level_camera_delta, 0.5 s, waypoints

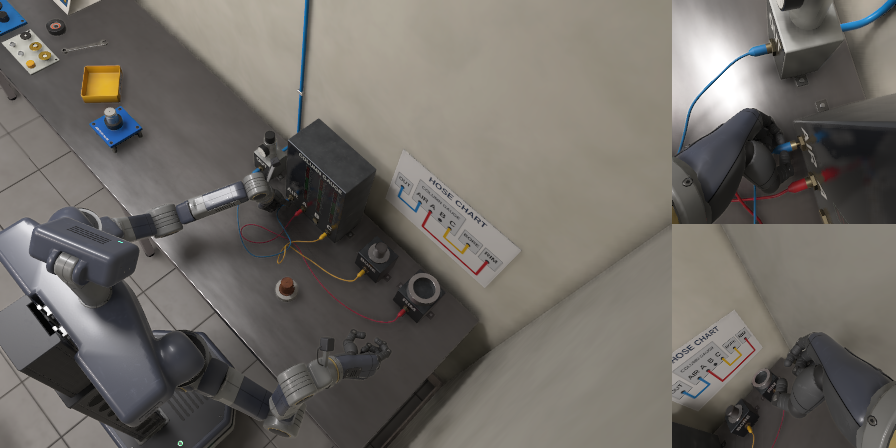R 208 1211 350, 31 50 81, 94 0 -35, 10, tips 17 29 106, 17 65 108, 7 44 74, -10 40 66, -21 39 59. L -6 1578 907, 73 68 -5, 55 -64 -54, 1, tips 17 -35 106, 19 -58 107, 6 -45 62, -11 -43 56, -23 -41 51. Base. Camera 1607, 9 88 47, 99 -10 0

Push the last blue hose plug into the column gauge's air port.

R500500500500500500499t500500500i500500500m500500500r500500500l500500500 L510496509500500500499t504478487i504520486m500500500r500500500l500500500 B500500500
